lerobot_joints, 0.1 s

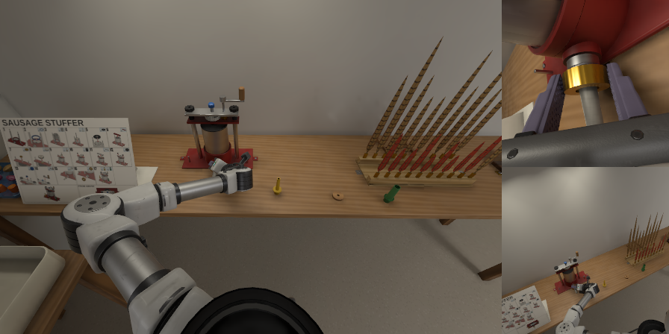R joints -60 87 111 113 163 81 -52, 828 145 39, 71 50 -49, 1 -71 -70, 44. Torso joints 600. Base. Camera 251 1 615, 71 1 -70, 1 -100 0
{"j1.pos": -60.0, "j2.pos": 86.9, "j3.pos": 111.3, "j4.pos": 113.1, "j5.pos": 163.3, "j6.pos": 81.4, "j7.pos": -52.2, "grip.pos": 40, "t1.pos": 600.3, "forward.pos": 0.0, "left.pos": 0.0, "turn_left.pos": 0.0}

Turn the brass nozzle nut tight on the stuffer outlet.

{"j1.pos": -60.0, "j2.pos": 86.8, "j3.pos": 111.4, "j4.pos": 113.0, "j5.pos": 163.3, "j6.pos": 81.4, "j7.pos": -52.3, "grip.pos": 54, "t1.pos": 600.2, "forward.pos": -0.2, "left.pos": 0.0, "turn_left.pos": 0.0}
